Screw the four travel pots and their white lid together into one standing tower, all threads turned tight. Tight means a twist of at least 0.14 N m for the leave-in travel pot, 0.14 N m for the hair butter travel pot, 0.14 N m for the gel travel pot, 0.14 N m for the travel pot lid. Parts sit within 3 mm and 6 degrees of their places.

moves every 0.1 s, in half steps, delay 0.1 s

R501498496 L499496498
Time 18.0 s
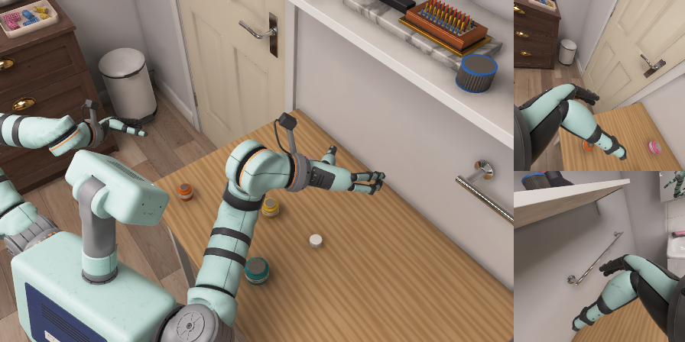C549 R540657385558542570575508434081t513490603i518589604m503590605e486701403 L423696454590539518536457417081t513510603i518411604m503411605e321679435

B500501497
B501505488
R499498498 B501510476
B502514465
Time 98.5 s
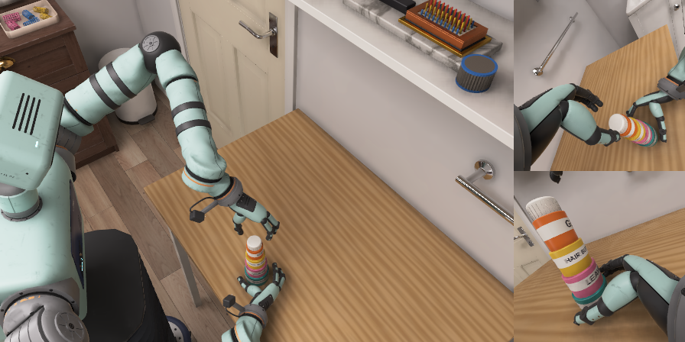C549 R492758385468538587594500535081t513493604i518588605m504588605e459721274 L492715390500600500402500522056t515494605i517426606m503426606e443645460

R515476453t499499500 L520458536
R515474453 L520460538
R517474453 L521468540
R517476453 L523476539
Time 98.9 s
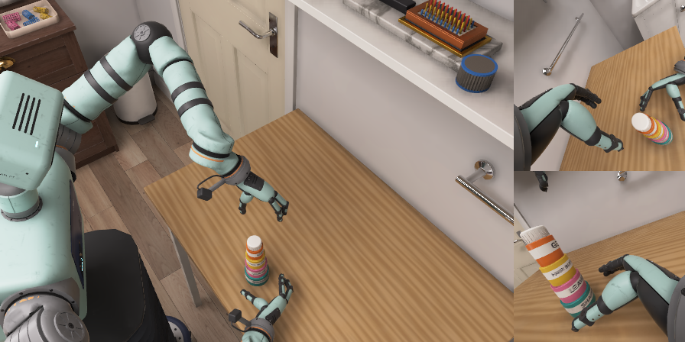C549 R496753375468538587594500535081t513489603i518587605m503590605e459712267 L497707397499600500402499522070t513502605i517419606m504420605e439642465

R513480456 L520486536
R511482463 L516492531
R509486474 L511496522
R504490486 L504498513
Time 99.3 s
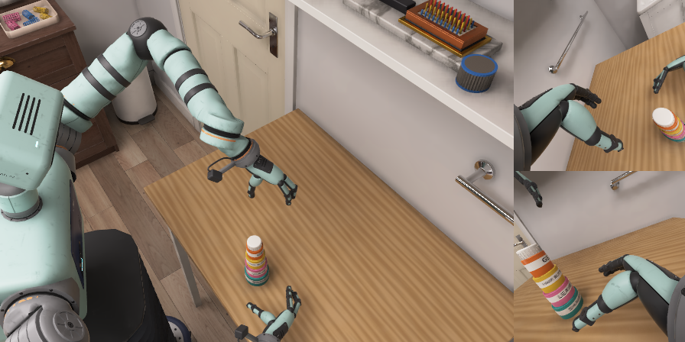C549 R500749365468538587594500535081t512489603i518587605m503590605e458703262 L502703405500600500402499522070t513502605i517419606m504420605e436643469

R500494494 L500498506
hold
hold
hold
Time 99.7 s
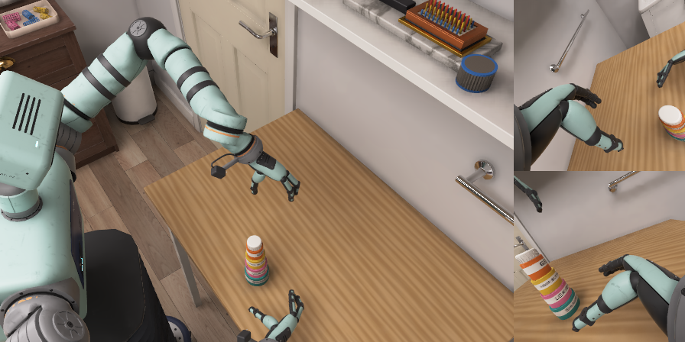C549 R501748363468538587594500535081t512489603i518587605m503590605e458701261 L503703406500600500402499522070t513502605i517419606m504420605e436643470

hold
hold
hold
hold
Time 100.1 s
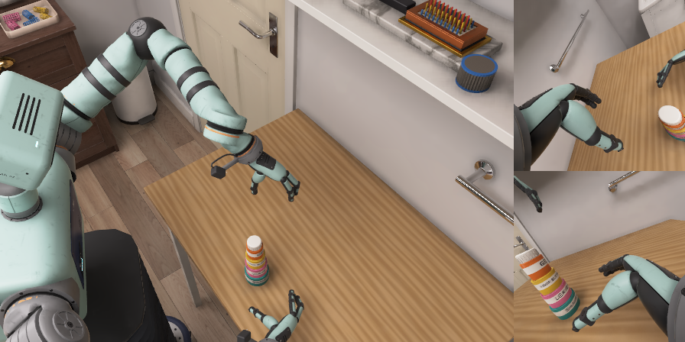C549 R501748363468538587594500535081t512489603i518587605m503590605e458701261 L503703406500600500402500522070t513502605i517419606m504420605e436643470

hold
hold
hold
hold
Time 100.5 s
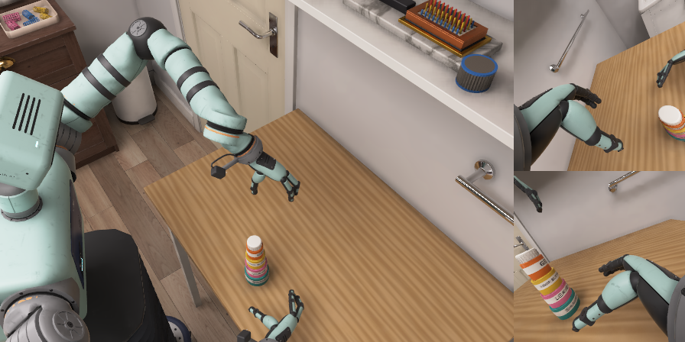C549 R501748363468538587594500535081t512489603i518587605m503590605e458701261 L503703406500600500402500522070t513502605i517419606m504420605e436643470

done
